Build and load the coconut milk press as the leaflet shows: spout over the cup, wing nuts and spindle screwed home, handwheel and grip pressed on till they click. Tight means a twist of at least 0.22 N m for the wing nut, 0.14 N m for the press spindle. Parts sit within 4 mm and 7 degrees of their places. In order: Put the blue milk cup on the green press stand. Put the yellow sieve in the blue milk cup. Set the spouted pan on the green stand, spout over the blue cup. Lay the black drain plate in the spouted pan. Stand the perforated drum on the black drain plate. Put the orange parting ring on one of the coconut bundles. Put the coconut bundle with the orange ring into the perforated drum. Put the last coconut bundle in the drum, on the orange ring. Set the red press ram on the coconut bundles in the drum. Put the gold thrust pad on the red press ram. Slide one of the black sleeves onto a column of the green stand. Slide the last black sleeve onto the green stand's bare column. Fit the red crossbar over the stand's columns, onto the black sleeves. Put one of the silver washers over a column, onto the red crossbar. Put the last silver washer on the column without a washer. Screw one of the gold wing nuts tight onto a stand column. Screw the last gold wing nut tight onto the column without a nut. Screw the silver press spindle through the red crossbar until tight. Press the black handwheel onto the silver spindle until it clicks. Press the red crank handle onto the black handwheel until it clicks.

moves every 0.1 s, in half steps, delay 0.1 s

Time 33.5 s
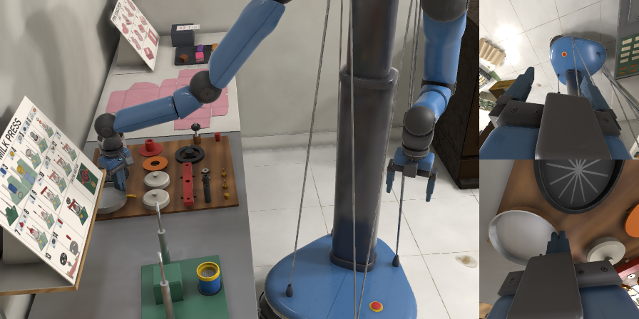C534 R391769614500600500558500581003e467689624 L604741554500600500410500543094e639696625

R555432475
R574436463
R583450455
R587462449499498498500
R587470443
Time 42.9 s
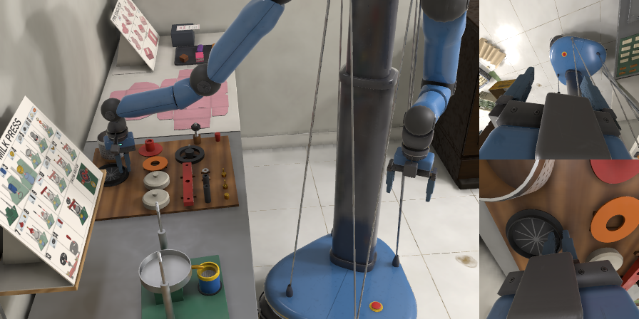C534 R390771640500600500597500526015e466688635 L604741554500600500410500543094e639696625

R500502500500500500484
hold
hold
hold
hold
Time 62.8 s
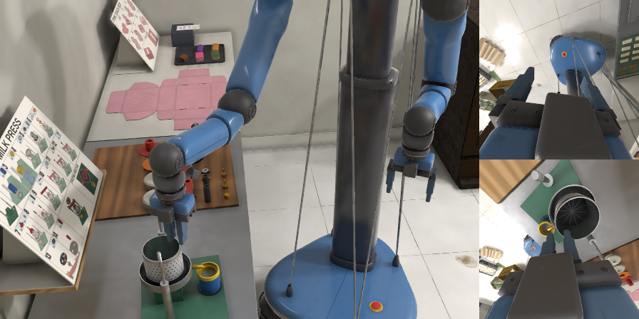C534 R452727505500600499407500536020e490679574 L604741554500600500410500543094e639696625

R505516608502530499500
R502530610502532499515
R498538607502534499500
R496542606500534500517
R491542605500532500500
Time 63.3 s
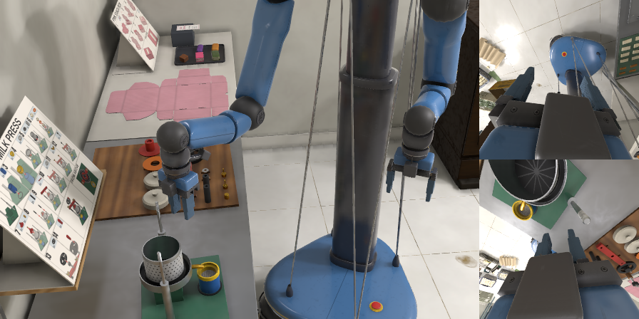C534 R452733534500600499421500562042e496695594 L604741554500600500410500543094e639696625

R486540603502532499518
R481538603502534499500
R477536602502534499517
R472534602500532500500
R470530601500532500511
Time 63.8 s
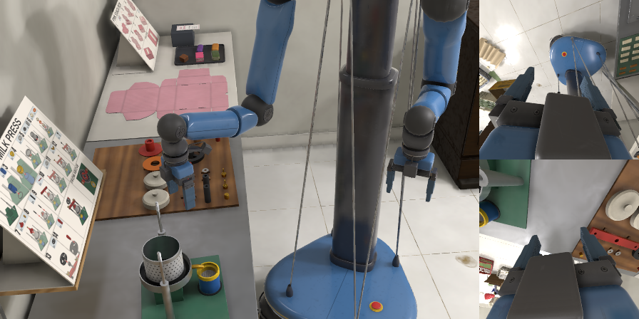C534 R448743562500600500445500583082e504704614 L604741554500600500410500543094e639696625

R465526601502532499500
R464524601503532501500
R462522602501532502500
R459520601501532502500
R458516599502532499500
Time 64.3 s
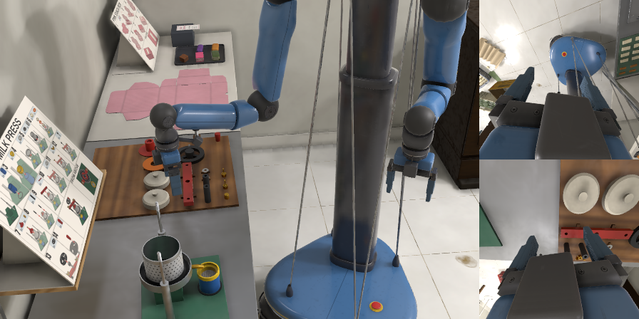C534 R438750590500600499472501596092e508706625 L604741554500600500410500543094e639696625

R459516601502532499500
R457514602501534502500
R457512602501534502500
R457512602503532501500
R458512604503532501500
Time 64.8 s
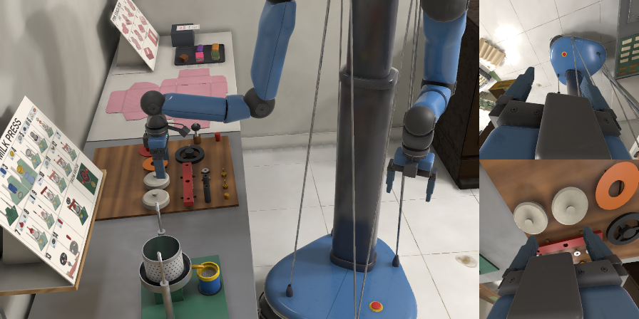C534 R427754618500600499504501600092e506706629 L604741554500600500410500543094e639696625

R460516603502532499500
R460520598502532499500
R465528588501530502500
R471532572501526502500
R480532547502518499500
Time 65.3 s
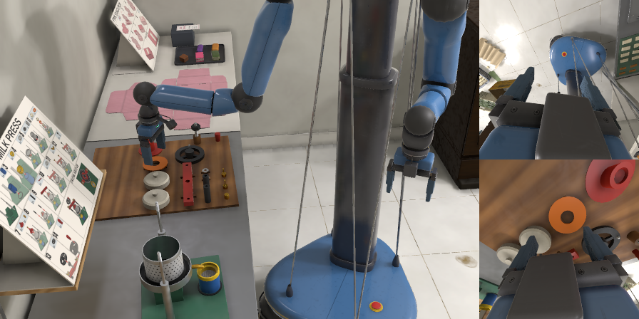C534 R417761644500600499533501594092e497704635 L604741554500600500410500543094e639696625

R489530522503512501500
R496518506
R499506503500502500500
hold
R500500500
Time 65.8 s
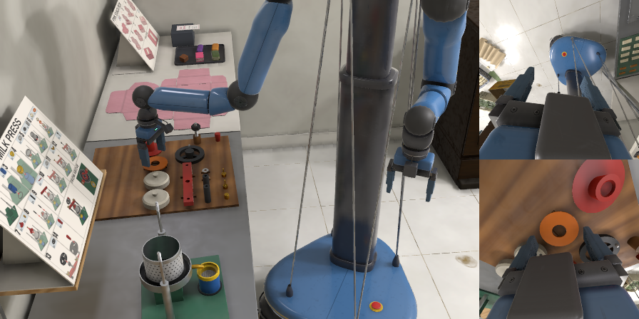C534 R415766649500600500540500591092e493703637 L604741554500600500410500543094e639696625

hold
hold
R500518500
R500536500
R500532500
R500518500
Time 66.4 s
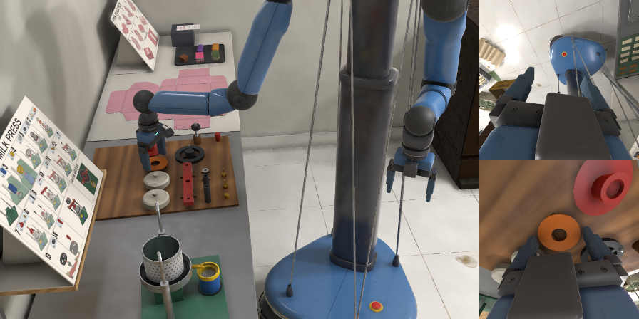C534 R415771649500600500540500592092e493702637 L604741554500600500410500543094e639696625

R500508500
R500504500
R500502500
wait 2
R500500500500500500482
hold
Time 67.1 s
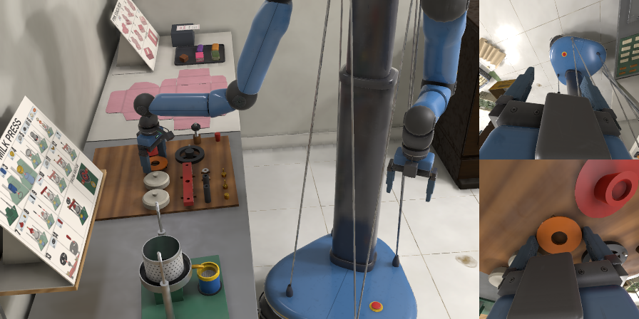C534 R415773649500600500540500592092e493702637 L604741554500600500410500543094e639696625

hold
hold
hold
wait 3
R499484498
R501464493
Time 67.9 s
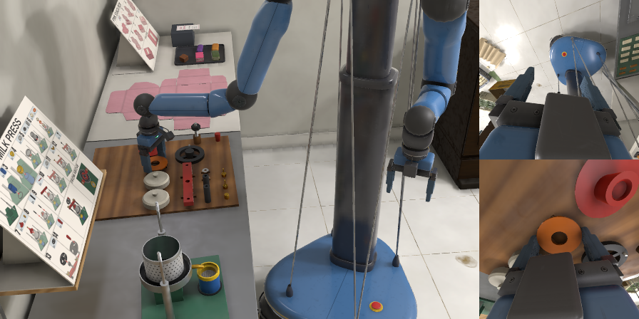C534 R415773649500600500540500592085e493702637 L604741554500600500410500543094e639696625

R505446474500506500500
R509438453500514500500
R512450428500518500500
R514470412500518500500
R514494417499516498500
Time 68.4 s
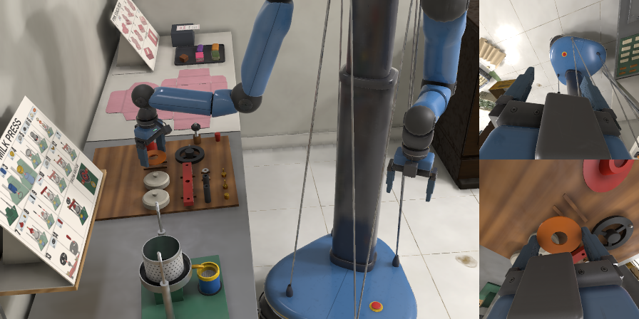C534 R416759637499600500550500587085e496704634 L604741554500600500410500543094e639696625

R512510435499512498500
R509516458498508501500
R505516476498506501500
R504510490
R500502496
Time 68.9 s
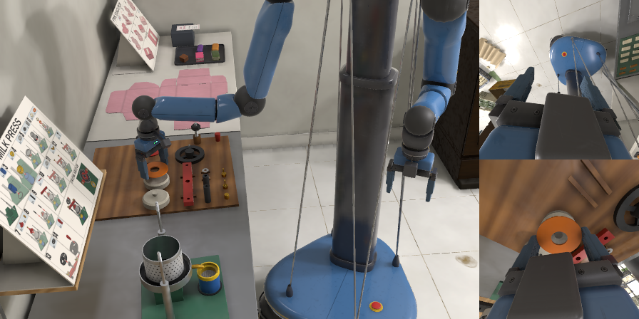C534 R419762623500600500557500582085e499704630 L604741554500600500410500543094e639696625

hold
hold
R500500500
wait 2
R502504499
R502510499
R502512499
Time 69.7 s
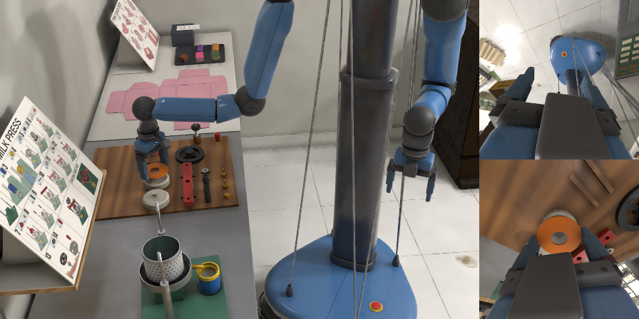C534 R419762623500600500557500582085e499704630 L604741554500600500410500543094e639696625

R500512500
R500514500
R500514500
R500512500
R500512500
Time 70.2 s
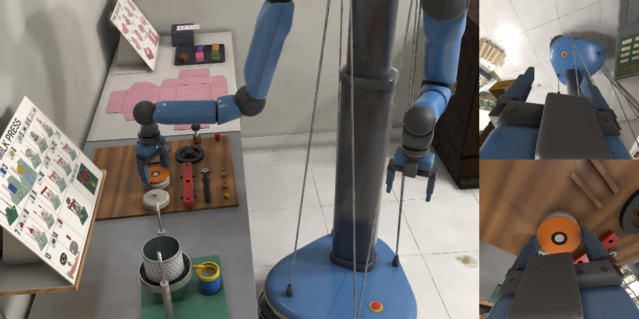C534 R419766623500600500557500582085e499704630 L604741554500600500410500543094e639696625

R500510500
R500506500
hold
R500500500
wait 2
R500500500500500500510
hold
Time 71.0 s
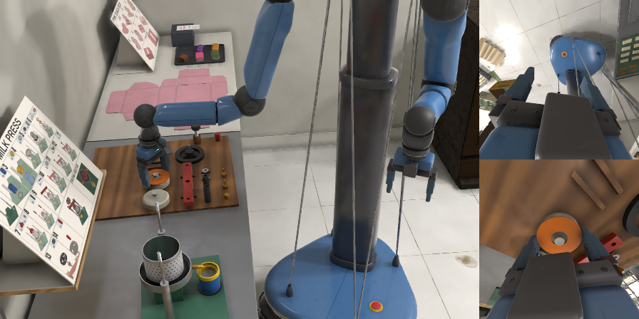C534 R419769623500600500557500582085e499704630 L604741554500600500410500543094e639696625

hold
hold
R500494500
R500486500
R503486501
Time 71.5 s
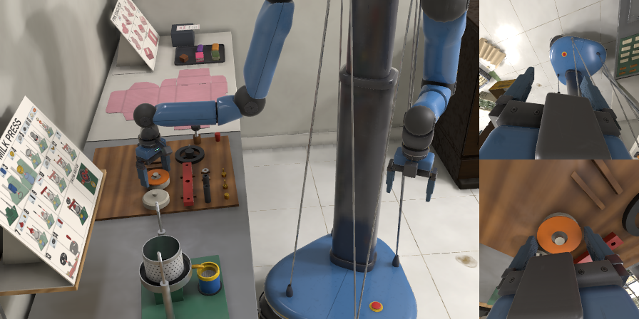C534 R419768623500600500557500582094e499704630 L604741554500600500410500543094e639696625

hold
R500500500
R498500501500500500460
R498500501500500500460
R500500500500500500460
hold
